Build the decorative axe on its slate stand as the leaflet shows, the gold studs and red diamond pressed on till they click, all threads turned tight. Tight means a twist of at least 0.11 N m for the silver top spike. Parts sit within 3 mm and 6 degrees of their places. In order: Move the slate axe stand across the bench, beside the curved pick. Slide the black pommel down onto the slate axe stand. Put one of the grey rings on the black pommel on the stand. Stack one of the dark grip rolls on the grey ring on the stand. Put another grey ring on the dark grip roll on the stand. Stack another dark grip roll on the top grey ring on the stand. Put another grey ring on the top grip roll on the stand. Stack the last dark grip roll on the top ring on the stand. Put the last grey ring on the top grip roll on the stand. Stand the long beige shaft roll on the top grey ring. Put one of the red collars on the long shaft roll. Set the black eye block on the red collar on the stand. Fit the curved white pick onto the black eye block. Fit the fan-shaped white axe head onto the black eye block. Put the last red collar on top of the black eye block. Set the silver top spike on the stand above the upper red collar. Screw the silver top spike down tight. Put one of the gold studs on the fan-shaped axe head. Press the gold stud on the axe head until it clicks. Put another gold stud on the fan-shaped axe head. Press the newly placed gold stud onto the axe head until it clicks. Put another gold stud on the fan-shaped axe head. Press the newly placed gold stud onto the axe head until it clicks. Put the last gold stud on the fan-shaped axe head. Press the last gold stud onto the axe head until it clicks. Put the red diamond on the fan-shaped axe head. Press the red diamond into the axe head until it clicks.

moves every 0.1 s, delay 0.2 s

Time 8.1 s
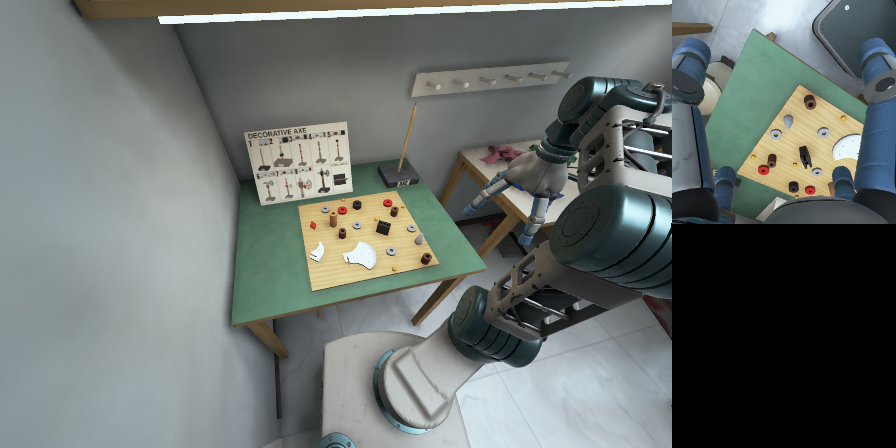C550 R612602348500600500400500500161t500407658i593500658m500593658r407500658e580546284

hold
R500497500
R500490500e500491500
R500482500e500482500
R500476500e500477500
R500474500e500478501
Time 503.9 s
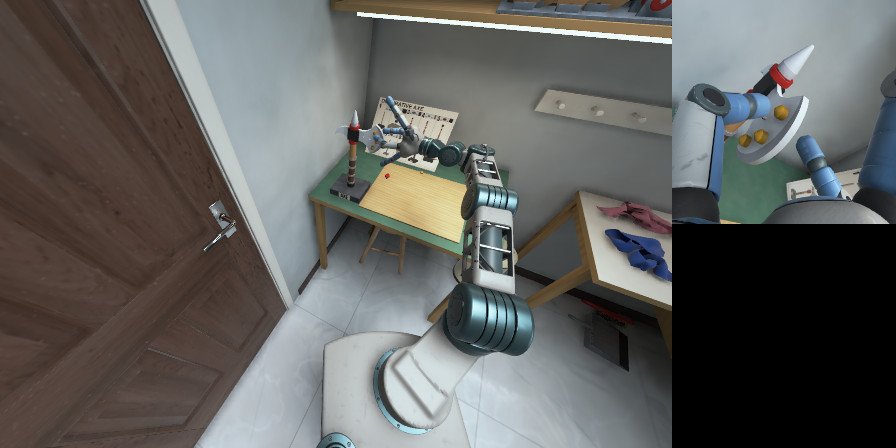C550 R551607449424510564564500576041t500470658i624500639m500530658r376500639e598595344

R532521488491505479500t500505500m500495500
R532528490489507474500t500503499m500496499e501477477
R532531491488509470500t500510495i498500502m500484493r502500502e494477477
R532533491487510468500t500504499i499500500m500494498r501500500e488480480
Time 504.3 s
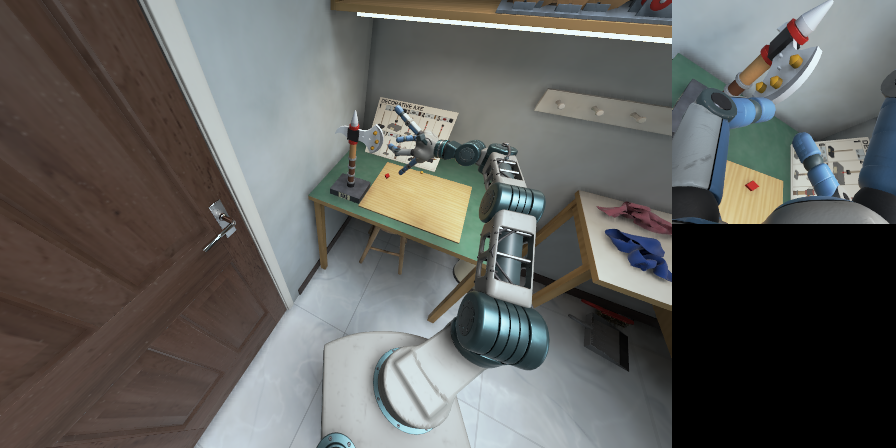C550 R565615444435535567568490572029t500477657i624500638m500524657r376500638e601587336

R532533492487510467500t500508497i497500502m500487494r503500502
R531534492488511468500t500494503i501500499m500506503r499500499
R530534492489511468500t500495502
R526529493490509472500
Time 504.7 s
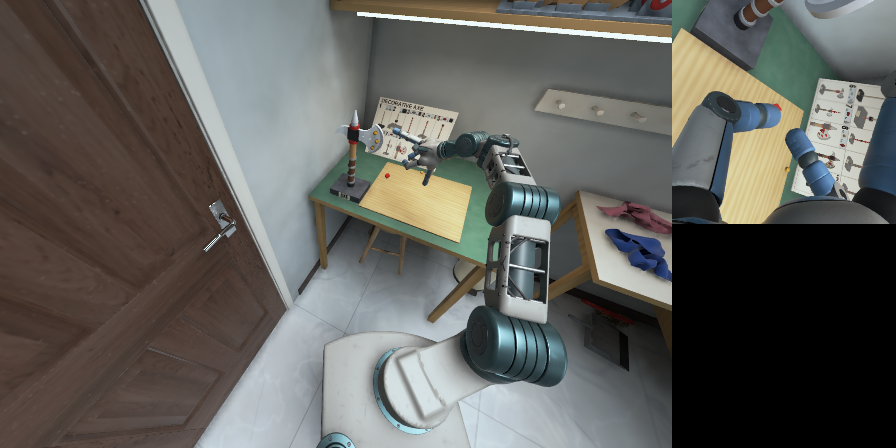C550 R579631440468569565569470566011t500483655i622500640m500514653r378500640e595580329

R519522495492507478500t500499501m500504502
R512514497495505486500
R505506499498503493500
hold
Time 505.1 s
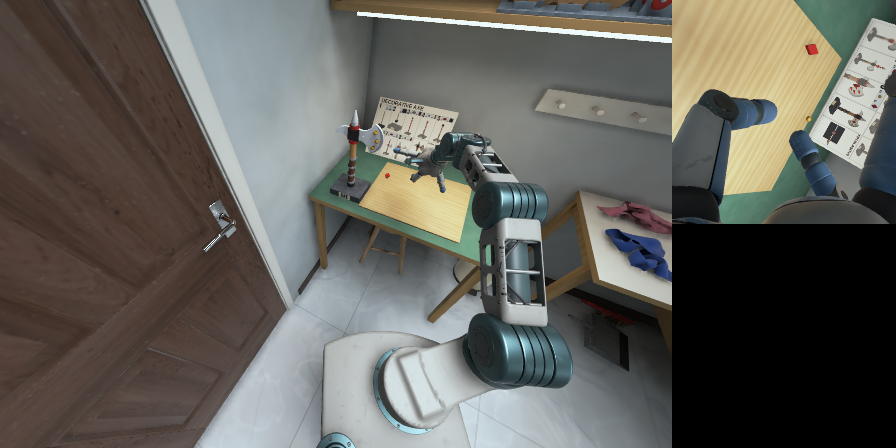C550 R589641437497582558564457564025t500478657i624500638m500522657r376500638e587578328

hold
hold
hold
B505500500
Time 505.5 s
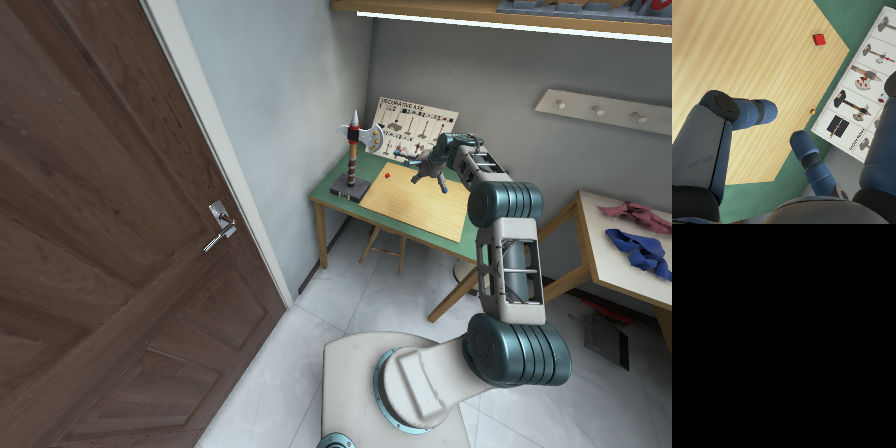C550 R589641438500582557564456563025t500478657i624500638m500522657r376500638e586578329

B515500499
B527500498
B537500496
R500501501 B545500495
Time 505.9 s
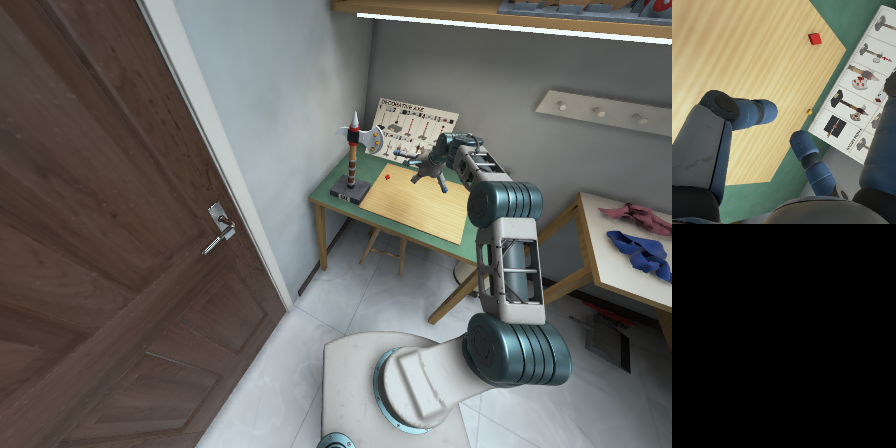C550 R589641438500582557564456563025t500478657i624500638m500522657r376500638e586578329

B552500494
B559500494
B563499494
B566499493
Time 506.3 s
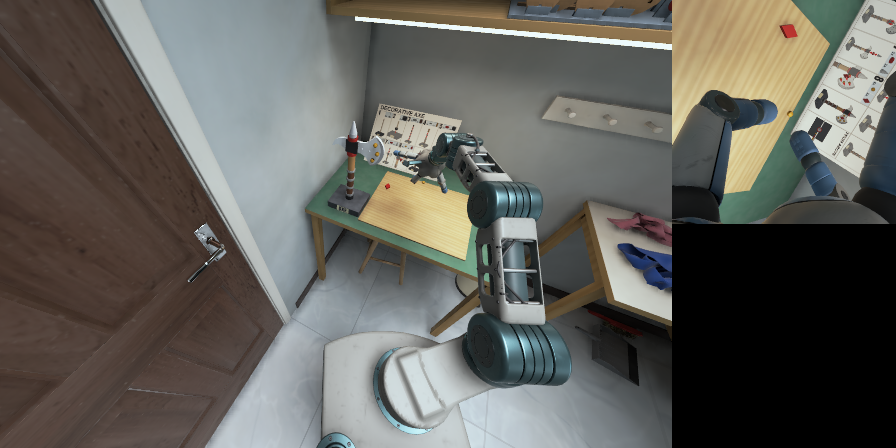C550 R589641438500582557564456563025t500478657i624500638m500522657r376500638e586578329

B566500495
B564500496
B561500494
B556499494
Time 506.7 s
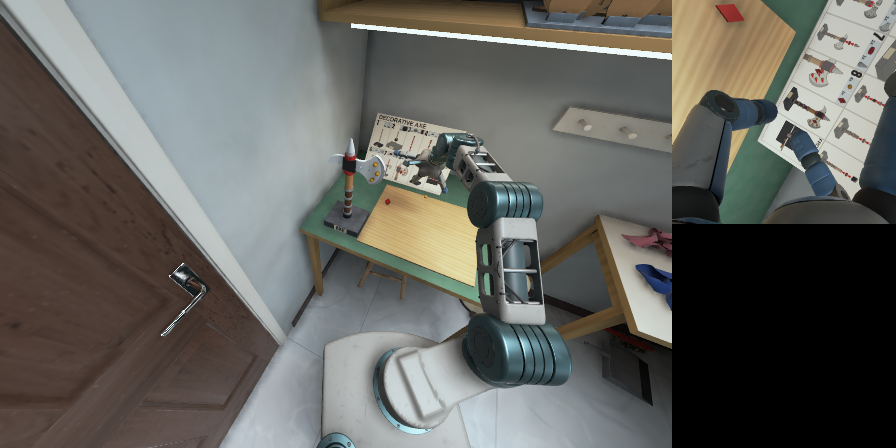C550 R589641438500582557564456563025t500478657i624500638m500522657r376500638e586578328

B549500495
B541500497
B532500498
B521500498
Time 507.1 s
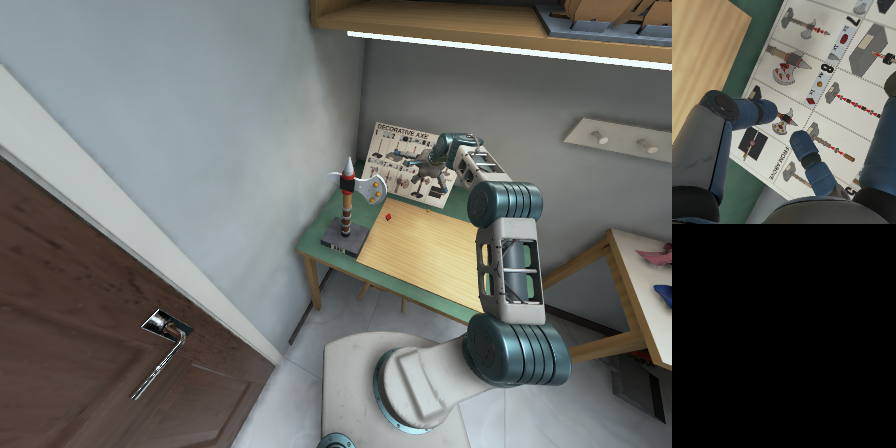C550 R589641438500582557564456563025t500478657i624500638m500522657r376500638e586578328

B510500499
hold
hold
hold
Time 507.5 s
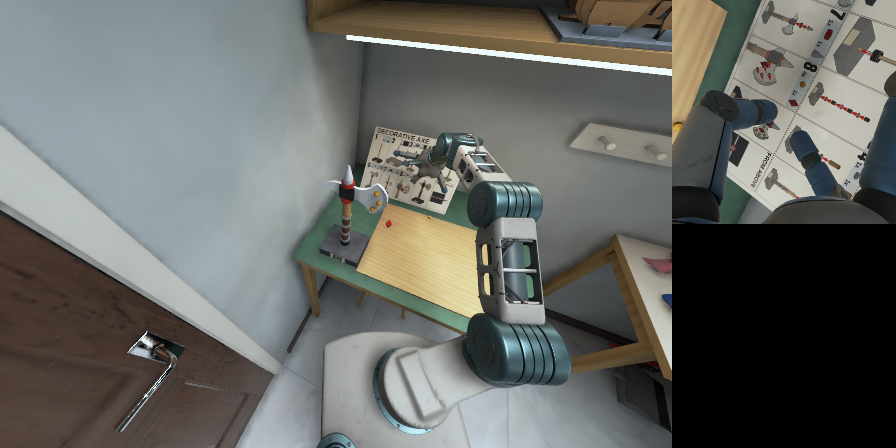C550 R589641438500582557564456563025t500478657i624500638m500522657r376500638e586578329

hold
R506509495495494496500
R512519489490487493500
R518529485485481490500
